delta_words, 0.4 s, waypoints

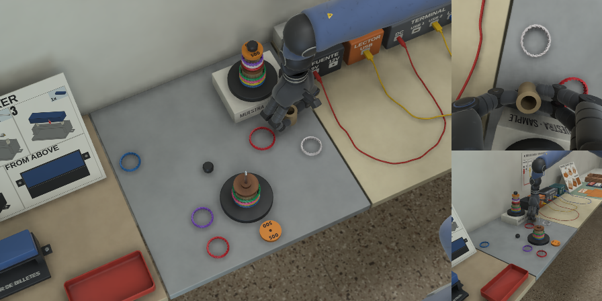R 113 1561 962, -1 100 0, -79 -1 -61, 29, tips 0 -26 158, 15 24 160, -15 26 160. Base. Camera 1584, -3 88 48, 100 3 0

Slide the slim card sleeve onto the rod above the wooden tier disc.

R up 91 near 2 close 14t500506497i500496498m500495498 B500500500
